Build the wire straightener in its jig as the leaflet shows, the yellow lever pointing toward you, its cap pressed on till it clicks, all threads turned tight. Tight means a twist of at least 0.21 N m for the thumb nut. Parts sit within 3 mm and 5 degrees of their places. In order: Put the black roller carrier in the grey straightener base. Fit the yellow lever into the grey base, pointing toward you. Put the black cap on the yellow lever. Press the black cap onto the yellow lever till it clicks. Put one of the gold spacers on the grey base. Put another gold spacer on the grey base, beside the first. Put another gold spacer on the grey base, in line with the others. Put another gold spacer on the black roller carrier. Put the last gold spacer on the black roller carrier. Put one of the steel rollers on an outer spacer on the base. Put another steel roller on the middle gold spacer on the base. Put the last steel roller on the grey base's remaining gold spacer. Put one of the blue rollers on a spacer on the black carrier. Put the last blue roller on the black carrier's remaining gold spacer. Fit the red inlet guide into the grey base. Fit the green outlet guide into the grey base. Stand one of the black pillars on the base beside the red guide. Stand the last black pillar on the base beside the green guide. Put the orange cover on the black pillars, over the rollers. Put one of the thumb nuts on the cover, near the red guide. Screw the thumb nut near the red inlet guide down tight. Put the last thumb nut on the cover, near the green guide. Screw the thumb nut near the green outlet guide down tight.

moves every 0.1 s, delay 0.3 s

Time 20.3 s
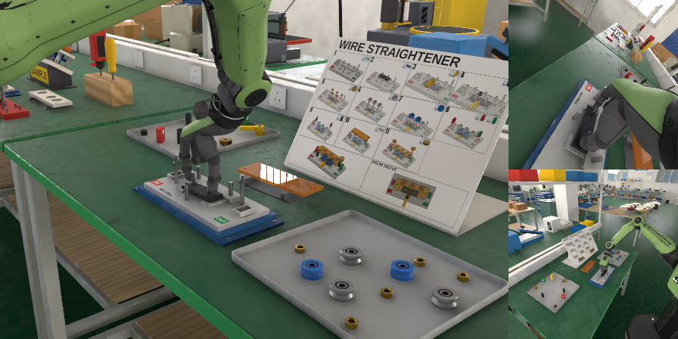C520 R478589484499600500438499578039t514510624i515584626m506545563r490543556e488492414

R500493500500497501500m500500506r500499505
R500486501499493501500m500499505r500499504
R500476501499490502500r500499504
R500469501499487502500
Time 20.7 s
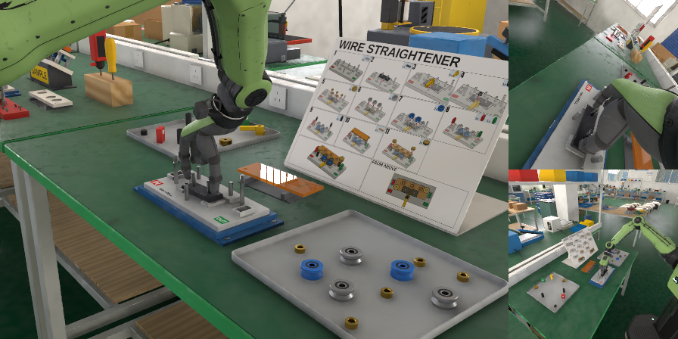C520 R478589484499600501438499578044t515506624i515587626m506544570r490542561e488492414

R500467500499486501500
R500469500500486500500
R499474499500488500500
R499478499500489500500
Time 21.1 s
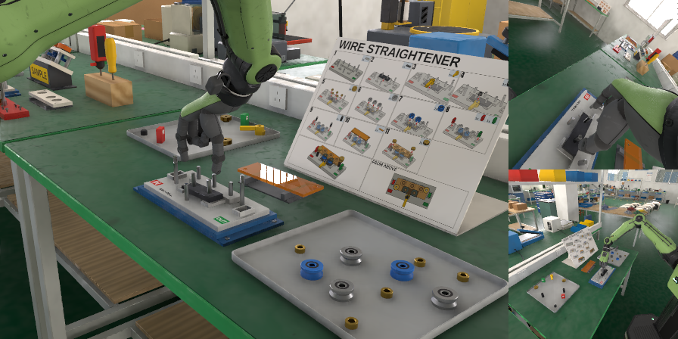C520 R478578484497600499426498567044t515506624i515587626m506543574r490540566e487489414

R500484499501492499500
R500489499501494499500
R500494499500497500500
hold
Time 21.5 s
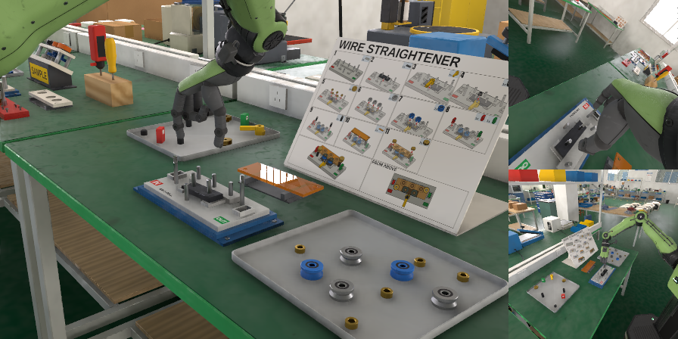C520 R478568484497600499416498554044t515506624i515587626m506543574r490540566e483483415

hold
hold
B503500502
B511500508
B523500515
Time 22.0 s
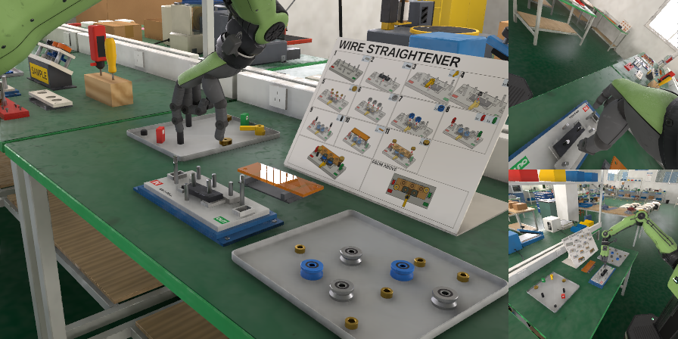C520 R478566483498600499414498550044t515506624i515587626m506543574r490540566e482482416

B536500518
B546500521
R500501502 B555500529
R499500501 B561501535
